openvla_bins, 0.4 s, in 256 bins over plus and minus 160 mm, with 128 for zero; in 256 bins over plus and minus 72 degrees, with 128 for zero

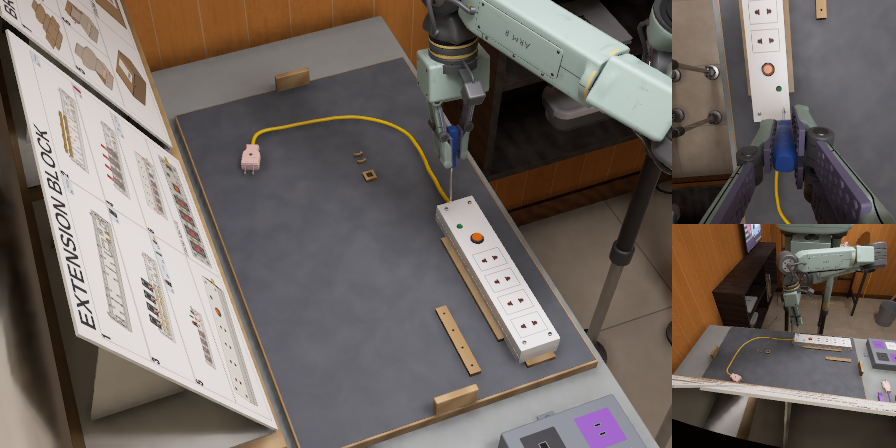R 161 -106 1328, 7 79 62, -96 21 -16, 14. Base. Camera 1124, -2 -65 -76

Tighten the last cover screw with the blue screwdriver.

128 139 139 129 127 128 11 128 128 128
